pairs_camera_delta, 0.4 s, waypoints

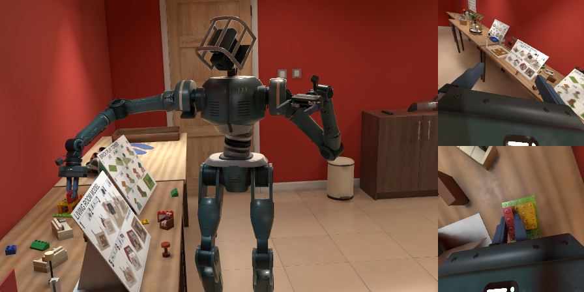R -621 205 1859, -2 99 -10, -98 0 19, 15. L 268 -127 1606, -69 39 -61, -71 -16 69, 110. Base. Camera 672, -4 -97 -22

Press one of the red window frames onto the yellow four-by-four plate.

R: position x=+0 y=+10 z=+2 grip=-14
